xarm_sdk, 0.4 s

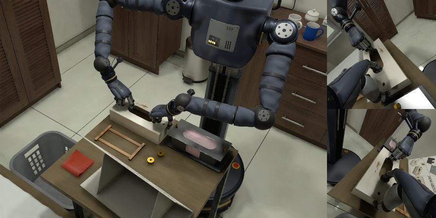R 316 -356 850, 0 0 -100, 12 99 0, 58, tips 15 10 124, 23 83 126, 7 83 125, -10 40 62, -21 40 56. L 341 -143 849, 0 1 -100, 12 99 1, 57, tips 15 -11 124, 23 -83 125, 6 -82 125, -10 -40 61, -21 -39 55. Base. Camera 1347 292 1974, -67 -29 -69, -44 90 5
right.set_servo_cartesian([316.4, -355.9, 850.2, -179.8, 0.2, 173.0])
right.set_gripper_position(511)
right.move_thumb(14.9, 10.4, 124.5)
right.move_index(23.4, 82.8, 125.7)
right.move_middle(6.7, 83.4, 125.3)
right.move_ring(-9.9, 40.3, 61.6)
right.move_little(-20.8, 39.6, 55.7)
left.set_servo_cartesian([340.8, -143.3, 849.0, 179.5, -0.3, 173.0])
left.set_gripper_position(502)
left.move_thumb(14.9, -11.0, 124.5)
left.move_index(23.2, -83.0, 125.1)
left.move_middle(6.3, -82.3, 125.0)
left.move_ring(-9.9, -40.5, 60.8)
left.move_little(-20.7, -39.2, 54.8)
base.move(0.0, 0.0, 0.0)

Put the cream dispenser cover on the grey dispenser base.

right.set_servo_cartesian([316.3, -353.6, 916.4, -179.9, 0.3, 172.9])
right.set_gripper_position(378)
right.move_thumb(16.0, 21.1, 123.6)
right.move_index(22.7, 76.7, 125.5)
right.move_middle(6.3, 78.8, 124.5)
right.move_ring(-9.9, 41.2, 57.2)
right.move_little(-21.2, 40.4, 52.5)
left.set_servo_cartesian([340.6, -141.5, 915.8, 180.0, -0.2, 173.0])
left.set_gripper_position(369)
left.move_thumb(16.0, -22.1, 123.5)
left.move_index(22.7, -77.5, 124.7)
left.move_middle(6.2, -77.3, 124.2)
left.move_ring(-9.8, -41.6, 56.2)
left.move_little(-21.1, -40.3, 51.5)
